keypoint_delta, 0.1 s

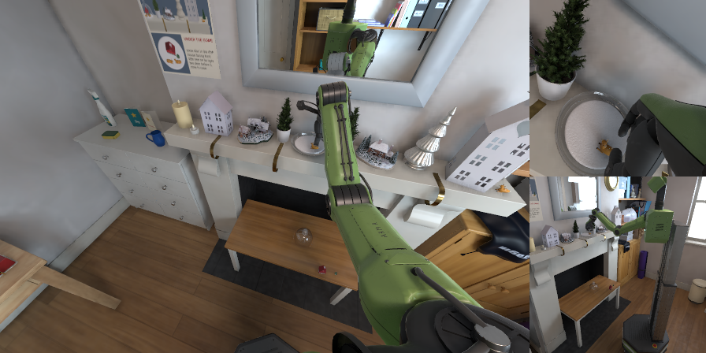R 198 407 593, -3 99 -10, 35 10 93, 10, tips 18 29 107, 18 65 108, 7 43 74, -10 41 66. Base. Head -14 45. Camera 1207, 0 70 71, 100 0 0

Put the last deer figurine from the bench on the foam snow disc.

R501481481508502510507500510t500500500i500500500m500500501r500500500 B500500500 E500499
